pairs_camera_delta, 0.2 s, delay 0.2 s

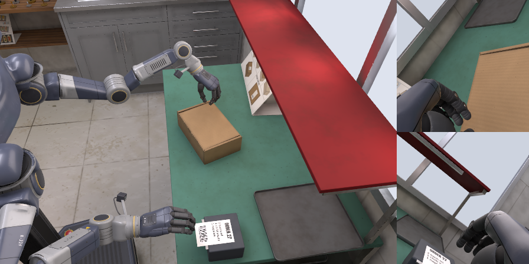R -37 271 911, 75 39 54, 65 -59 -48, 29, tips 15 25 124, 21 69 126, 4 69 125, -13 69 122, -27 72 110. L 40 -132 1300, 2 70 72, -92 -28 29, 12, tips 15 -33 124, 21 -61 125, 4 -60 125, -13 -61 122, -28 -63 109. Base. Camera 982, -1 -70 -72

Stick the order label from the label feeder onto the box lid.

R: position x=+18 y=+30 z=+29 rotation rx=+0.0 ry=+0.3 rz=+0.5 grip=-7 thumb thumb_x=+0 thumb_y=+4 thumb_z=+0 index index_x=+0 index_y=-5 index_z=+0 middle middle_x=+0 middle_y=-5 middle_z=+0 ring ring_x=+0 ring_y=-5 ring_z=+0 little little_x=+0 little_y=-5 little_z=+0 | L: position x=-1 y=+0 z=-1 rotation rx=+0.0 ry=+0.0 rz=+0.0 grip=-1 thumb thumb_x=+0 thumb_y=+0 thumb_z=+0 index index_x=+0 index_y=+1 index_z=+0 middle middle_x=+0 middle_y=+0 middle_z=+0 ring ring_x=+0 ring_y=+1 ring_z=-1 little little_x=+0 little_y=+0 little_z=+0 | base forward=+0 left=+0 turn_left=+0.0
